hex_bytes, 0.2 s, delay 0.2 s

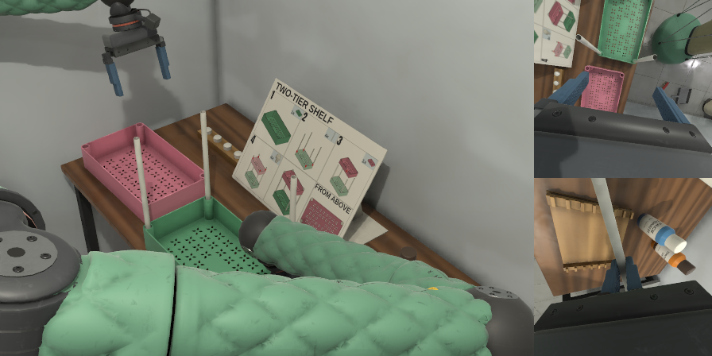R 93 1011 967, 47 87 14, 37 -34 87, 12. L -272 752 1359, 19 95 -23, -77 0 -63, 110. Base. Camera 1879, 0 60 80, 100 0 0

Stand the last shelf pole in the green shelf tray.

83887276B6C57316D5FFF800800800800800800000800800800
